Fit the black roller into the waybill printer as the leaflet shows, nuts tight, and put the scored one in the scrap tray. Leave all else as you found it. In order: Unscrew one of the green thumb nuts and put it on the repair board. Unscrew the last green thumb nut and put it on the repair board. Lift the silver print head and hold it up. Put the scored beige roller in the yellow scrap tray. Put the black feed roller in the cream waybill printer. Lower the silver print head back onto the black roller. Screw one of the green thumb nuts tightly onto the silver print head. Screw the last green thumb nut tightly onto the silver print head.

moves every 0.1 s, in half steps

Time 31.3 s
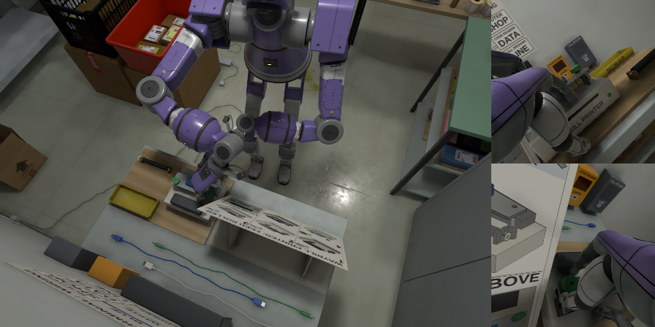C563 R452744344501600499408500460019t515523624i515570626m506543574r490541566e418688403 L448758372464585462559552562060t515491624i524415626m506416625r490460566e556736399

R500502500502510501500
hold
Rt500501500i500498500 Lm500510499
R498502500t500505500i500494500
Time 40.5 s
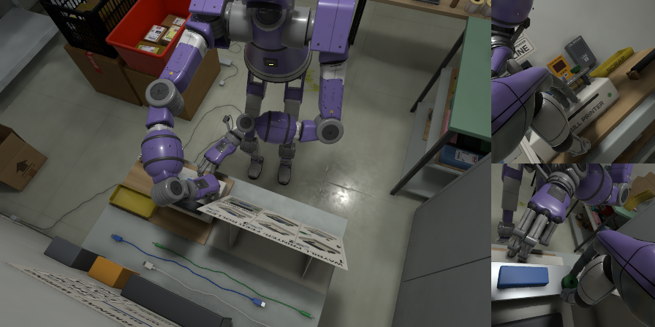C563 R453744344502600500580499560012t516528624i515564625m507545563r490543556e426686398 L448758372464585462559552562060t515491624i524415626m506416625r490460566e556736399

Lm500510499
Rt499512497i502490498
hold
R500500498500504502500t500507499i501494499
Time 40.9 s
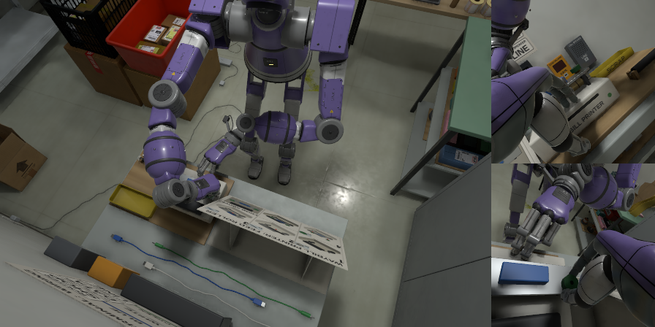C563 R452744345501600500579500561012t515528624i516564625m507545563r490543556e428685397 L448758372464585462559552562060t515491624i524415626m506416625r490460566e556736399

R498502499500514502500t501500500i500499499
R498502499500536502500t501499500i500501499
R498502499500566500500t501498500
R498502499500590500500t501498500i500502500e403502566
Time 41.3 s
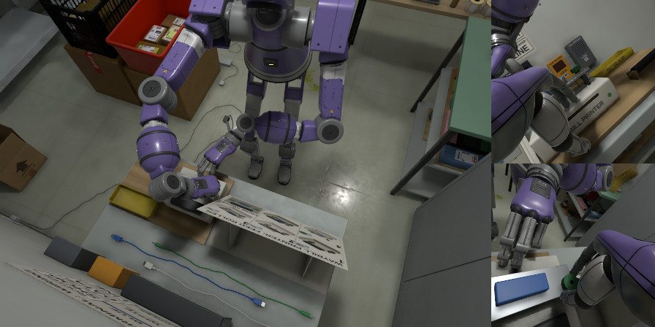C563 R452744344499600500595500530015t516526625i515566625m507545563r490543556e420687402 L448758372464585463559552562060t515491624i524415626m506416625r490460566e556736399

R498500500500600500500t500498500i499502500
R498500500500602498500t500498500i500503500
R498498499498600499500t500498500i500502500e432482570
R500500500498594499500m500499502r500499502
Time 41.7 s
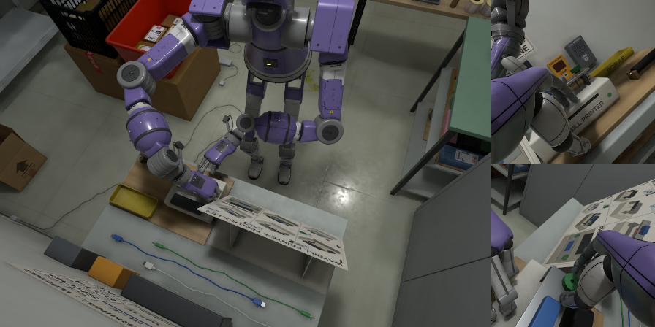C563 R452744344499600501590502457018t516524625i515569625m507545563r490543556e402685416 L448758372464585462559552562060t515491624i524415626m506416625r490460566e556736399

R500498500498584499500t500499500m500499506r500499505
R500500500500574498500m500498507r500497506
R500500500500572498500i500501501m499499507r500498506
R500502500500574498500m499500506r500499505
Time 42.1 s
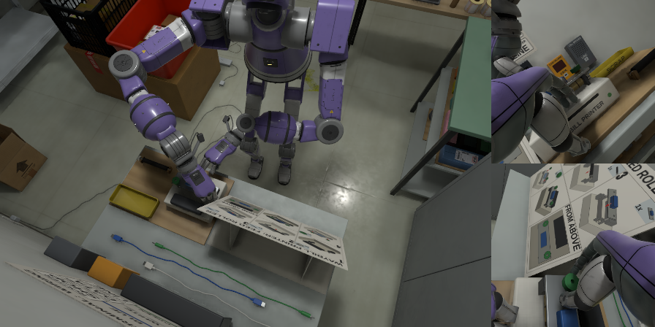C563 R452744345500600501553501415018t516523625i515570626m506543571r490540563e396679423 L448758372464585462559552562060t515491624i524415626m506416625r490460566e556736399

R500502500500574500500i500501500r500500504
R500500498500584500500t499500500
R501500496498594500500
R501500496498600500500
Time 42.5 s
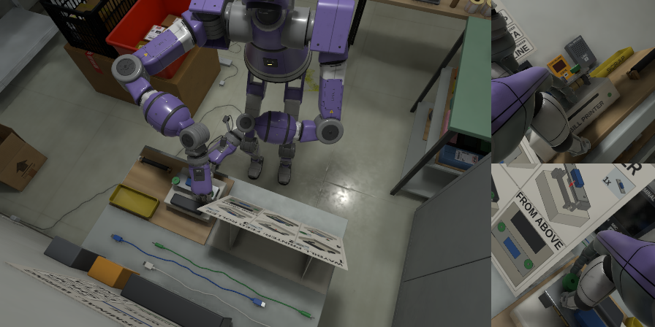C563 R452744345500600500492500400019t515523625i515571625m506543574r490540566e398681420 L448758372464585462559552562060t515491624i524415626m506416625r490460566e556736399

R499500496500600500500e545518448
R500500498500602502500 Lm500510500
R500502500500600502500
R500502500502600501500e571520442
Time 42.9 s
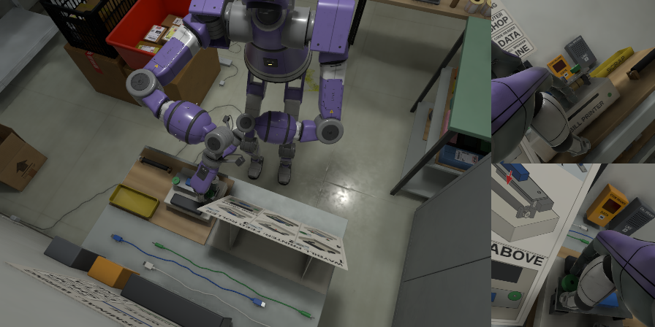C563 R452744344501600499427500432019t515523625i515571625m506543574r490540566e409686409 L448758372464585462559552562060t515491624i524415626m506415625r490460566e556736399

R498502500502596501500
R500502500502566501500
hold
hold
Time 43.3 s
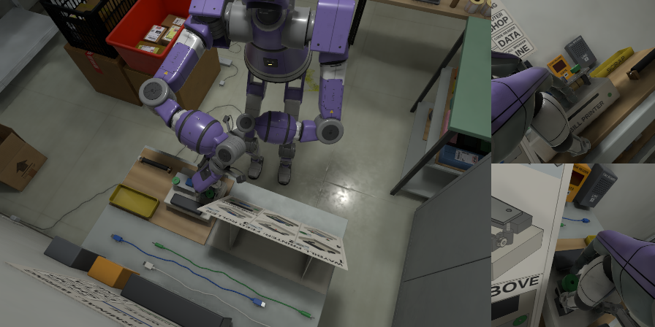C563 R452744344500600500407500464019t515523625i515571625m506543574r490540566e419689403 L448758372464585462559552562060t515491624i524415626m506415625r490460566e556736399

hold
Rt500503500i499499500
R500500500500498502500t500506500i499496500 Lm500510499
R500500500500496502500i500496500
R500500498500494500500t500505500i500495500
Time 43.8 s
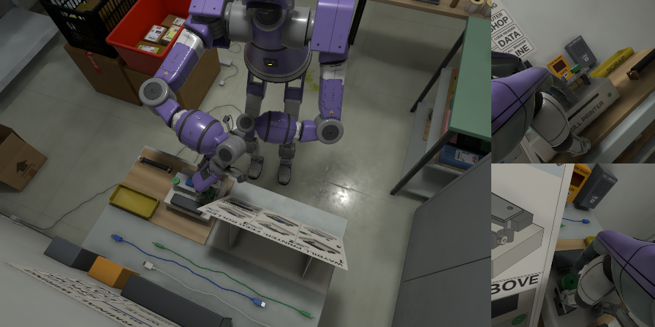C563 R452744345499600500407499462014t515527625i515568625m506543574r490540566e419689403 L448758372464585462559552562060t515491624i524415626m506416625r490460566e556736399

R498500499500486500500t500502500i500495500
R498502500500470500500i500499500e477490514
R498502500502438500500t501506498i501495498r500500499
R498500499502408500500t501511497i502491497m500500497r500500497e433476549
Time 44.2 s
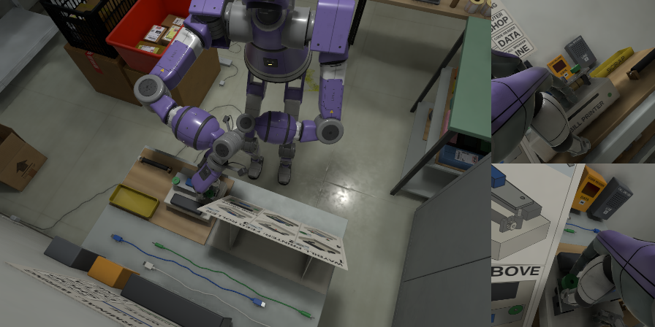C563 R452744344499600500420500440012t515528625i515567625m506543574r490540566e414687406 L448758372464585462559552562060t515491624i524415626m507416625r490460566e556736399

R498500500500394500500t500512496i501489497
R500500500500388498500i501491498m500500497r500500497e430478568
R500500500500390498500t499511497m500500497r500500497
R498500500500394498500i502490498m500500497
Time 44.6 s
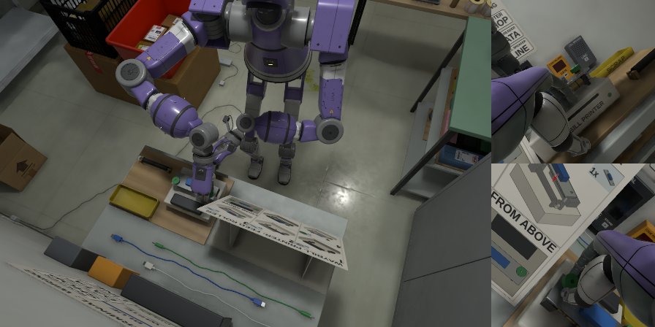C563 R452744345499600501487500401010t516530624i515566625m506543570r490540562e400682418 L448758372464585462559552562060t515491624i524415626m506416625r490460566e556736399

R498500499500406498500m500500497r500500497e471468534
R500500498500422498500t500509498m500500497r500501497
R500500498501426498500
R498500499501428498500m500500497r500501498
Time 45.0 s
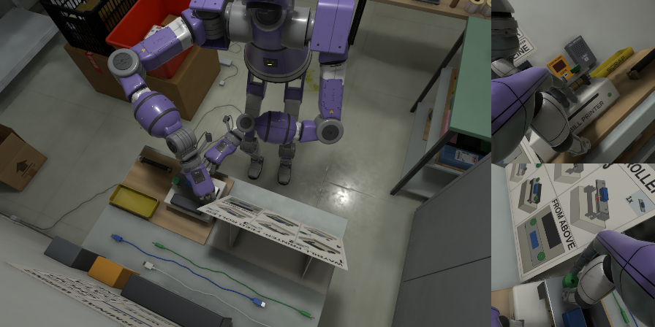C563 R452744345499600500548501412010t515530624i516566625m506543566r490541558e396677422 L448758372464585462559552562060t515491624i524415626m506416625r490460566e556736399

R498500499500430498500
R500500498500430500500m500501497r500501498
R500502498500420500500e525542474
R500502498500408500500
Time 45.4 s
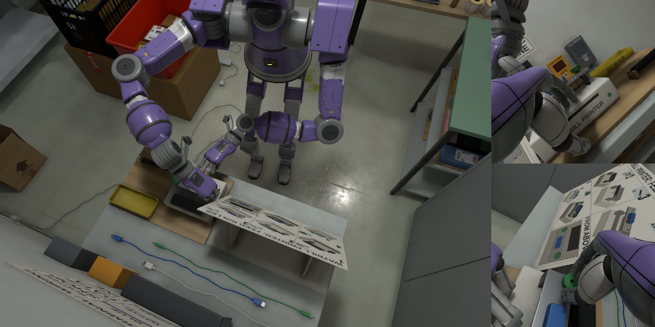C563 R452744345499600500587501451011t516530624i516566625m506544563r490542556e399683419 L448758372464585462559552562060t515491624i524415626m506415625r490460566e556736399

R500502500500402498500
R500502500500394500500
R500502498500392502500e596500418
R500502498500388502500 Lm499509500
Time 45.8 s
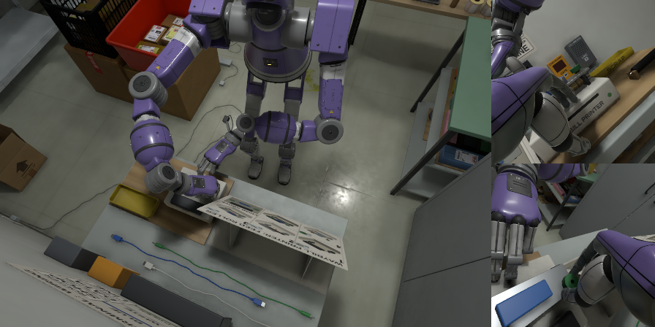C563 R452744344501600499597499525011t516529624i516566625m506544563r490542556e414687405 L448758372464585462559552562060t515491624i524415626m506416625r490460566e556736399

R502500500500410502500
R502500501502452501500
R500500500
hold
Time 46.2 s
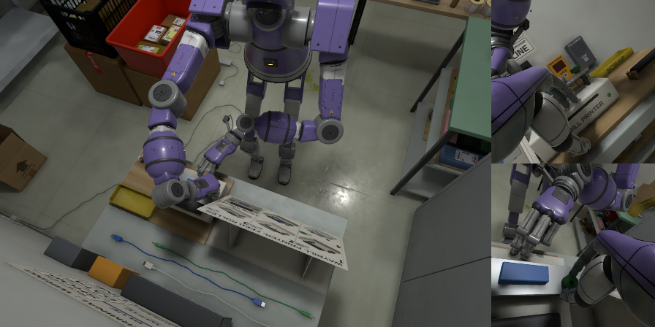C563 R452744345502600500579498561011t516528625i516564625m506544563r490542556e428686397 L448758372464585462559552561060t515491624i524415626m506415625r490460566e556736399

Rt499512497m500501500r500501500
R500502500500504502500t499507499i500496499 Lm500510500
R500502500500514502500t500501500i500499500m500499500r500499500
R498502499500534502500t500499500i500501500m500499500r500499500
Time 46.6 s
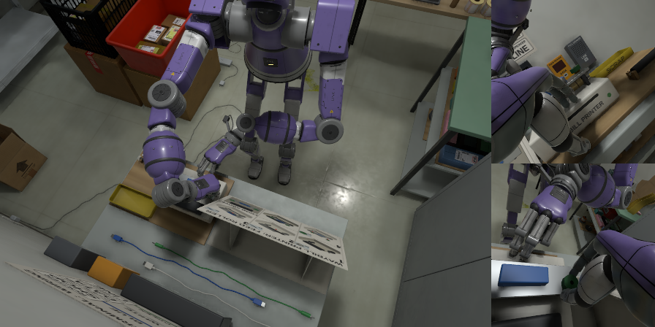C563 R452744345501600500582499558013t515527625i516565625m506545563r490543556e427686398 L448758372464585462559552561060t515491624i524415626m506415625r490460566e556736399

R498502499498566500500t501499500i500502500e419500548 Lm501510499
R498502499498590500500t501498500i500502500
R496500501500600498500t501498500i500503500
R498500500500602498500t500497500i500503500e417494575
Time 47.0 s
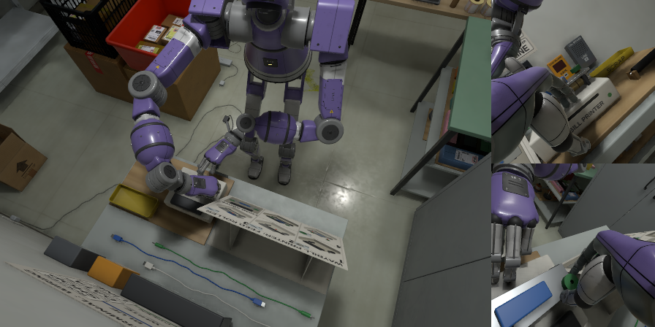C563 R452744344499600500600501502016t516525625i516568625m506544563r490542556e409686410 L448758372464585462559552562060t515491624i524415626m507416625r490460566e556736399

R500500500500602498500i500502500m500500501r500500501
R500500500500596498500m500499506r500499505
R500498498498582499500r500498506e466470539
R500500498498574499500m500500506r500498506
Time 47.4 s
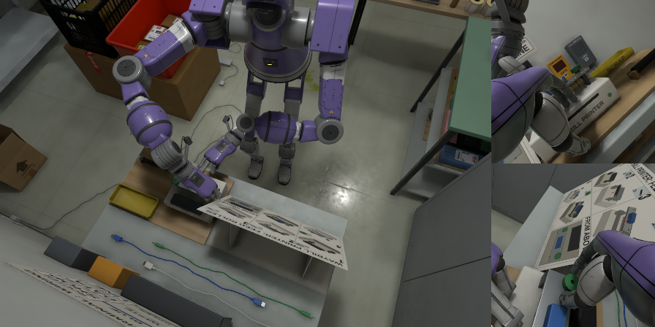C563 R452744345499600500579501438018t516523625i516570625m506543567r490541560e398682421 L448758372464585462559552562060t515491624i524415626m507416625r490460566e556736399

R500500500500572498500m500500506r500500505 Lm499509500
R499502502500572498500i499501500r500500504
R500500500500576500500m500500502
R500500498500584500500m500501502
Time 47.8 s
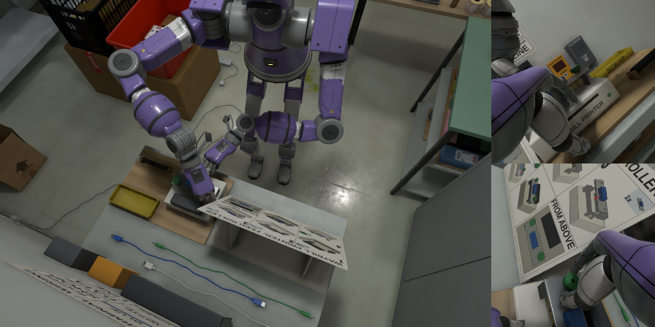C563 R452744345500600500535500406019t516523625i515571625m506543573r490540565e396679423 L448758372464585462559552562060t515491624i524415626m506415625r490460566e556736399

R499500496500594500500
R499500496500600500500
R499502496500602500500
R500502498500600502500e556520441
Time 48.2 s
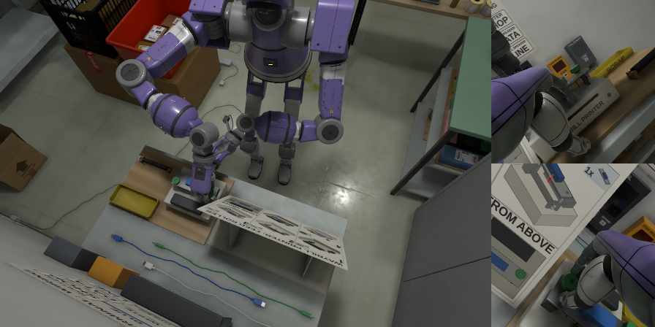C563 R452744345501600500464500407019t516523625i515571625m506544574r490540566e402684416 L448758372464585462559552562060t515491624i524415626m506415625r490460566e556736399

R500502498500600502500 Lm500510499
R500502498500600502500e572518440
R500502500502598501500
R500500502503564503500
